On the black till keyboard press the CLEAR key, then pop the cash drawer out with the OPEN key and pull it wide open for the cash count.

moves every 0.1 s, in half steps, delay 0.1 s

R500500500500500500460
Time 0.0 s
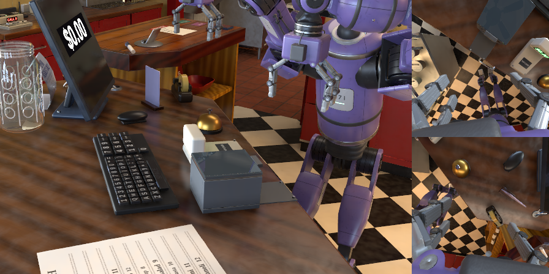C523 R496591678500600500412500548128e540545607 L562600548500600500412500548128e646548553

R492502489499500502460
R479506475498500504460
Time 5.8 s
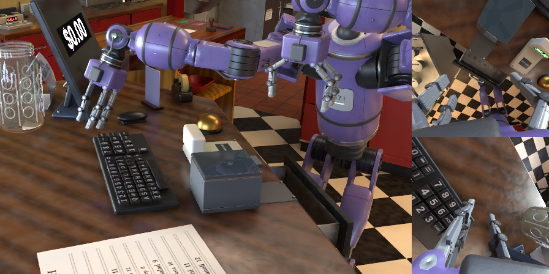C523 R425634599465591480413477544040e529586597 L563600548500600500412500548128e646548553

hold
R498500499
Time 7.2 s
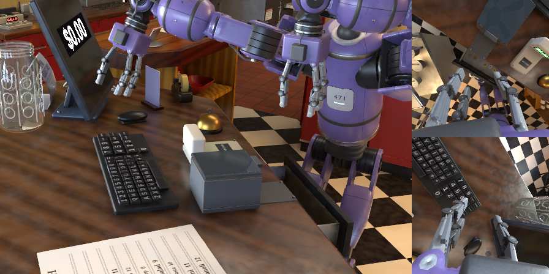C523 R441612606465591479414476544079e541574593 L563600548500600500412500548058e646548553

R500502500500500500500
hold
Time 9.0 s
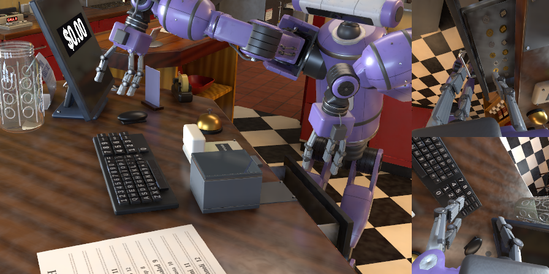C523 R441612606465591479413477544085e541574594 L585649568493597523403499476058e664550552

hold
L498500499500500500500
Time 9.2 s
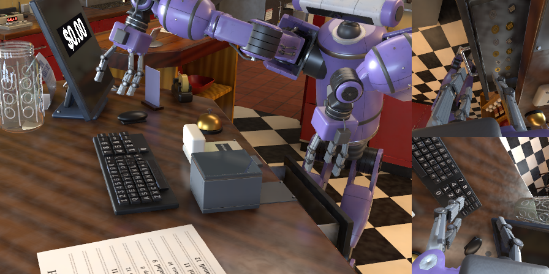C523 R441612606465591479413477544085e541573594 L587650570493597525404500473058e665550552

hold
L500502500
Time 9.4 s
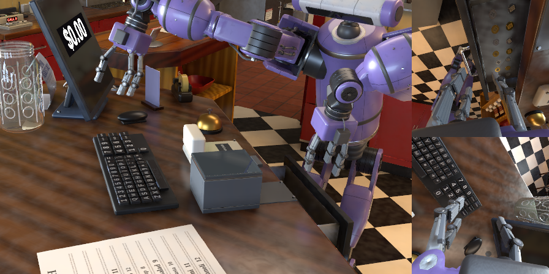C523 R441612606465591479413477544085e541573594 L587650570493597525404500473058e665550552

L498516504
L496532509
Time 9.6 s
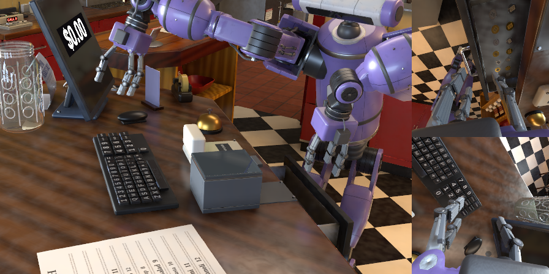C523 R441612606465591479413477544085e541573594 L586651570493597525404500473058e665550552

L497546512
L497552512e473514492
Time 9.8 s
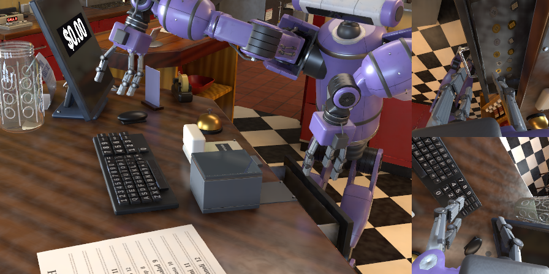C523 R441612606465591479413477544085e541573594 L586656571493597525404500473058e662553550

L496552514e469514492
L496548514e471516491
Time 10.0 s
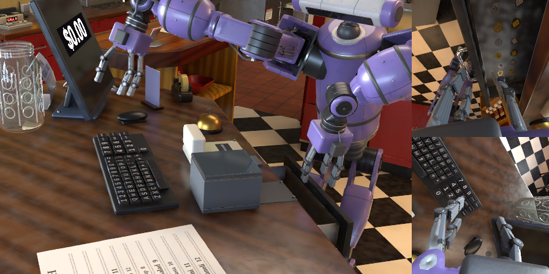C523 R441612606465591479413477544085e541574593 L585663573493597525404500473058e658554549

L495540511
L498532508
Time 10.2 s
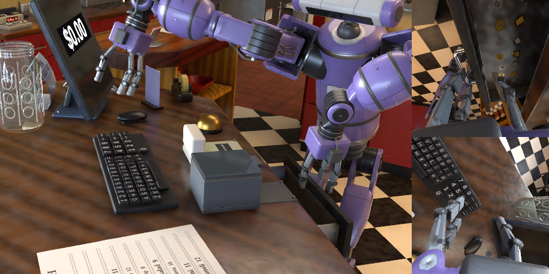C523 R441612606465591479413477544085e541573594 L585666574493597525404500474058e657555549

L499516502
hold
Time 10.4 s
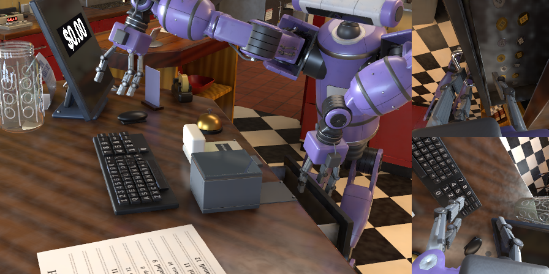C523 R441612606465591479413477544085e541574594 L585669574493597525404500473058e654557548

hold
L499498502500500500460
L499498502500500500460
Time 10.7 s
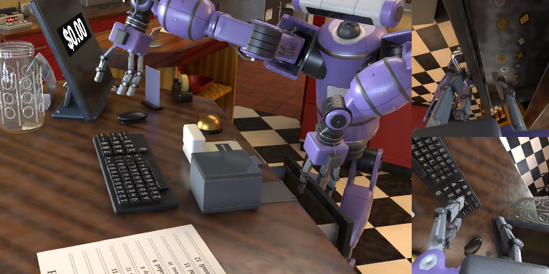C523 R441612606465591479413477544085e541574594 L585669574493597525404500473058e654557548

L500500500500500500460
hold
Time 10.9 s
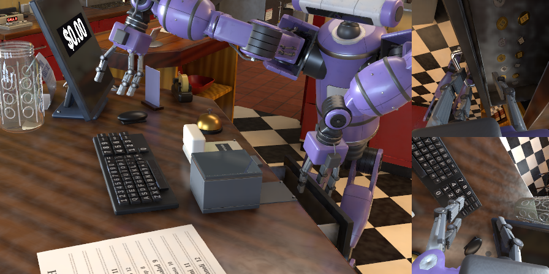C523 R441612606465591479413477544085e541574594 L585669575493597525404500473058e654557548

hold
L500500500500500500460
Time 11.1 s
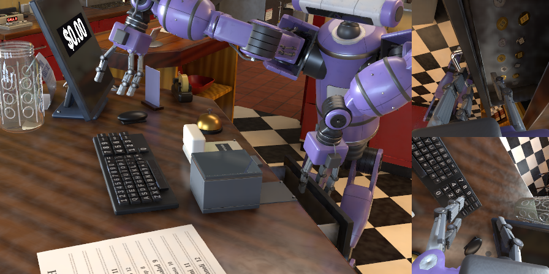C523 R441612606465591479413477544085e541574594 L585669574493597525404500473036e654557548

L500500500500500500464
hold
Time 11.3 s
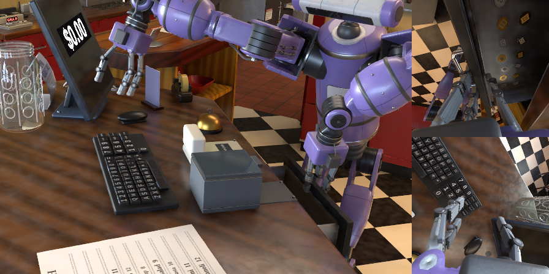C523 R441612606465591479413477544085e541574594 L585669574493597525404500474026e654557548

L502500501
L515500505
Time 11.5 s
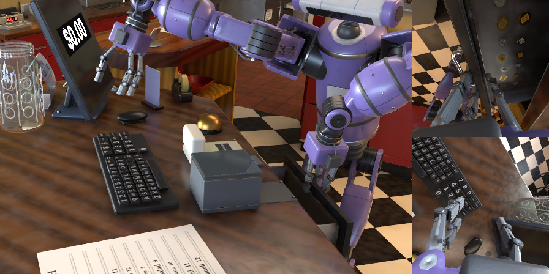C523 R441612606465591479413477544085e541574594 L585669574493597525404500474026e654557548

L533500509
L549500514e549506499
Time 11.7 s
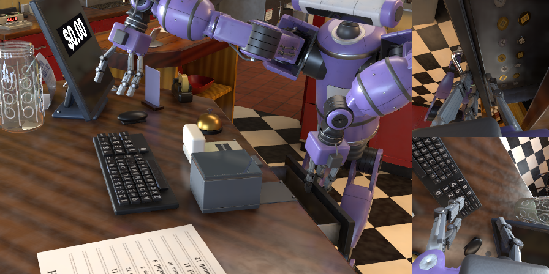C523 R440612605465591479413477544085e541574594 L588669575493597525404500474026e657557548

L559500517e563512499
L559500517e561508502
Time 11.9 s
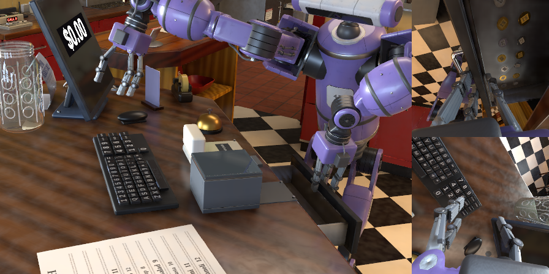C523 R441612606465591479413477544085e541574594 L593669577493597525404500474026e660557548

L552500516e558510503
L542500513e555518501
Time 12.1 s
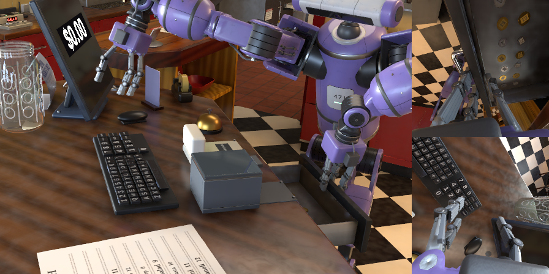C523 R441612606465591479413477544085e541574594 L599669578493597524404500474026e667558548

L533500509
L523500507
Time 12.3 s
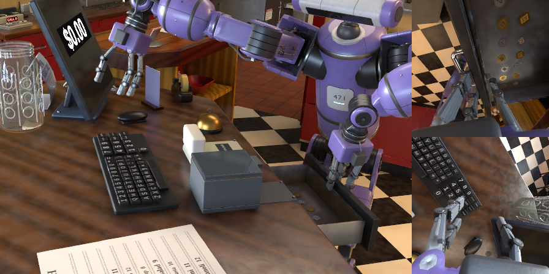C523 R441612606465591479413477544085e541574594 L603669580493597524404500474026e673560548

L515500505
L507500503
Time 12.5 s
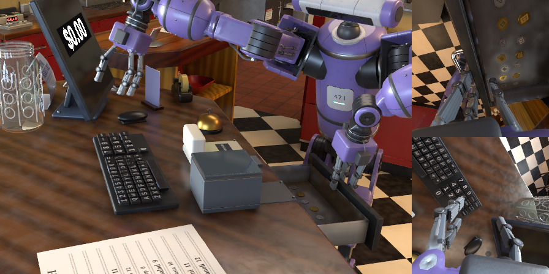C523 R441612606465591479413477544085e541574594 L606669580493597524404500474026e676561549

L504500502
hold
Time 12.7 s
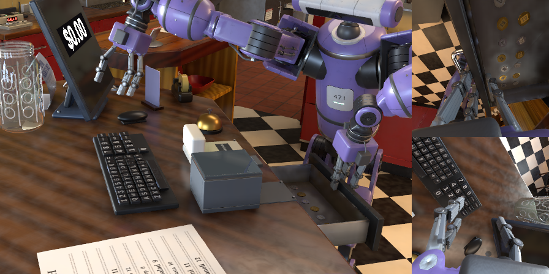C523 R441612606465591479413477544085e541574594 L606669580493597524404500474026e677561549

hold
L504500502500500500532
L502500501
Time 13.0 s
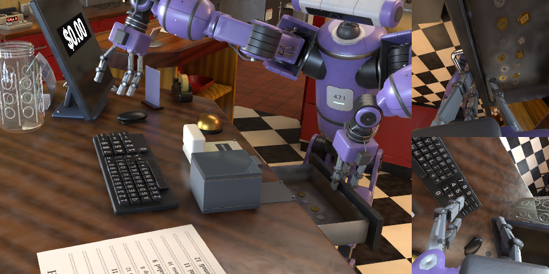C523 R441612606465591479413477544085e541574594 L606669580493597524404499474026e677561549

hold
L500498500
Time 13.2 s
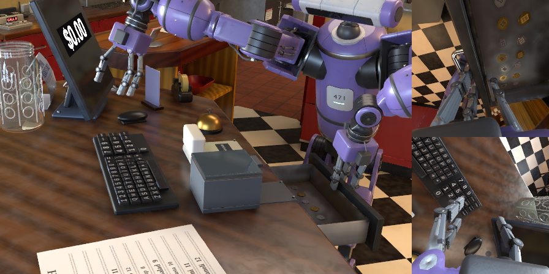C523 R441612606465591479413477544085e541574594 L606669580493597524404500474043e677561549

L500496500
L499492497
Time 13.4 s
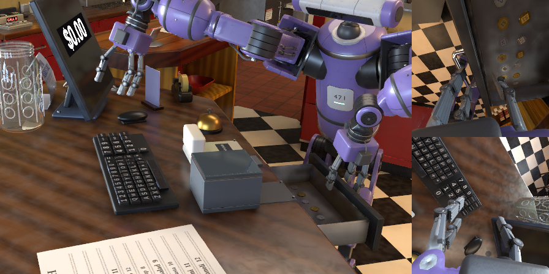C523 R441612606465591479413477544085e541574594 L606669580493597524404500474058e677560549

L501476494
L505454489
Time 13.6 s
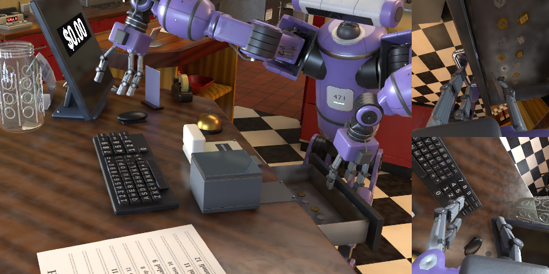C523 R441612606465591479413477544085e541574594 L606668580493597525404500474058e678560549

L510430483
L516416481501500498527e554476530
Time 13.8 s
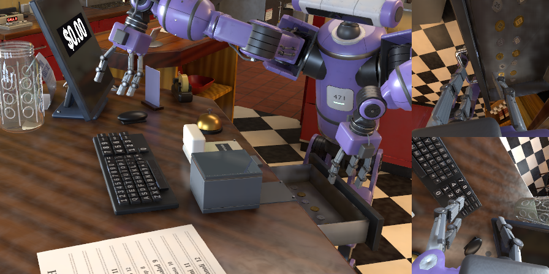C523 R441612606465591479413477544085e541574594 L607661579493597524404500473058e681559551

L518414480e553478532
L519420483e553494527
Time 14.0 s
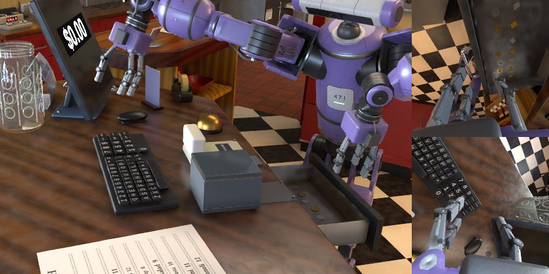C523 R441612606465591479413477544085e541574594 L609651576493597524404500473058e688557554

L515438487e545508517
L511458490e526506510
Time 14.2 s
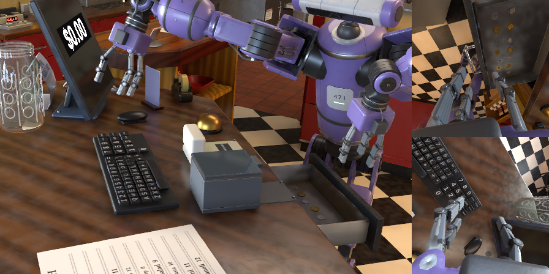C523 R441612606465591479413477544085e541574594 L611643575493597524404500473060e694556558

L505480494
hold
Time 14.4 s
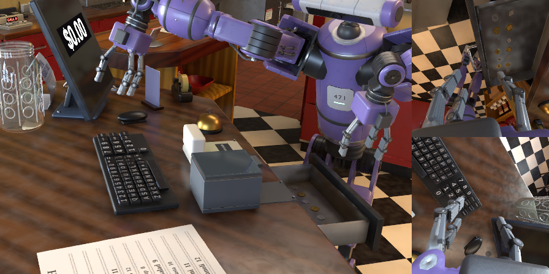C523 R441612606465591479413477544085e541574594 L612639574493597524404500473085e697557559

L500500500
L500500500
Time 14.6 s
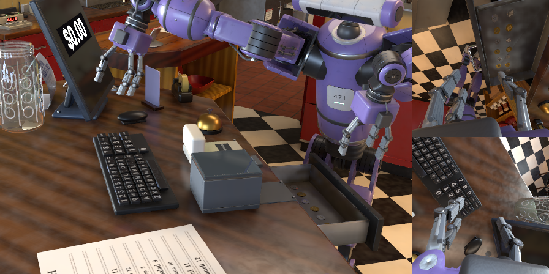C523 R441612606465591479413477544085e541574594 L612639574493597525404500473085e697556559

hold
hold
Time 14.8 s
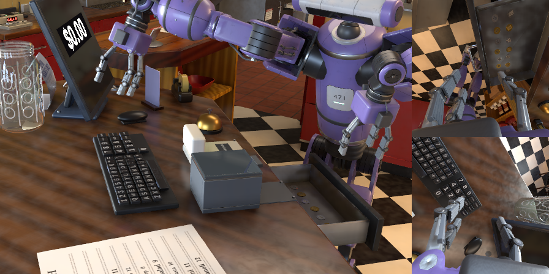C523 R441612606465591479413477544085e541574594 L612639574493597525404500474085e697556559

hold
hold
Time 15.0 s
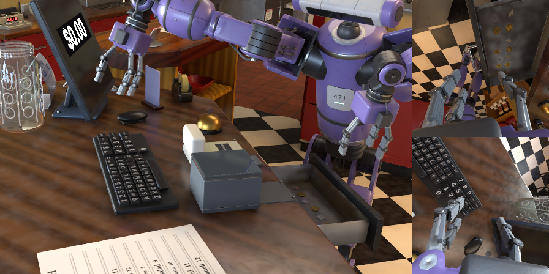C523 R441612606465591479413477544085e541574594 L612639574493597525404500473085e697556559

hold
hold
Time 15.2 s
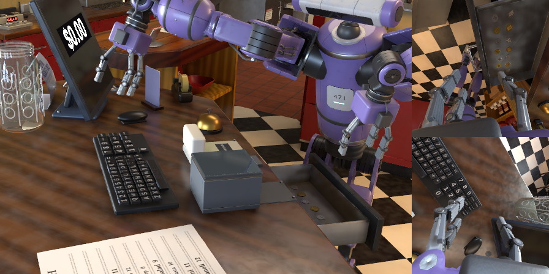C523 R441612606465591479413477544085e541574594 L612639574493597525404500473085e697556559

done
